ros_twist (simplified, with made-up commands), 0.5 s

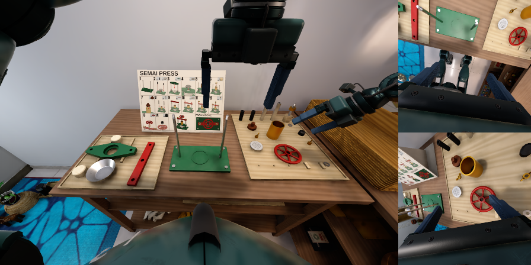R 496 -376 161, 29 48 -83, 12 -88 -46, 110. L 346 -66 339, 0 0 -100, 0 -100 0, 110. Base. Head 2 42. Camera 113 2 465, 74 2 -67, 3 -100 0

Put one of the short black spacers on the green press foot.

right_twist: {linear: {x: 0.052, y: 0.093, z: 0.016}, angular: {x: -0.38, y: 0.04, z: 0.22}}
right_gripper: {position: 0.110}
left_twist: {linear: {x: 0.000, y: 0.000, z: 0.000}, angular: {x: 0.00, y: 0.00, z: 0.00}}
left_gripper: {position: 0.110}
cmd_vel: {linear: {x: 0.000, y: 0.000}, angular: {z: 0.000}}
head: {pan: 0.00, tilt: 0.00}
